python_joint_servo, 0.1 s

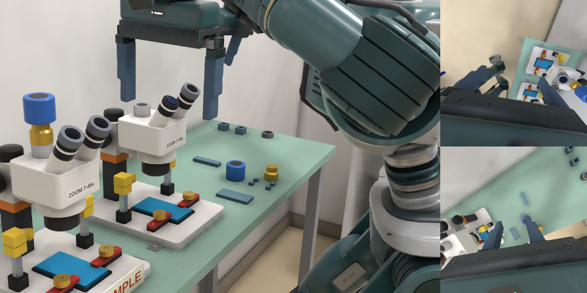R joints 114 70 -90 134 -85 99 100, 356 -272 272, 28 -11 -95, -58 -81 -8, 46. L joints 150 76 -118 113 -64 112 -71, 329 366 351, 1 -1 -100, 94 -35 1, 110. Torso joints 361. Base. Camera 175 1018 541, 12 -93 -35, -99 -15 4
right.servo_j([1.991, 1.215, -1.565, 2.347, -1.492, 1.732, 1.752])
right.gripper.move(0.046)
left.servo_j([2.624, 1.323, -2.057, 1.974, -1.124, 1.961, -1.247])
left.gripper.move(0.110)
torso.move(0.361)
base.move(0.000, 0.000, 0.000)

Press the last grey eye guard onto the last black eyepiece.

right.servo_j([1.925, 1.413, -1.594, 2.386, -1.557, 1.698, 1.757])
right.gripper.move(0.049)
left.servo_j([2.624, 1.323, -2.057, 1.975, -1.124, 1.961, -1.246])
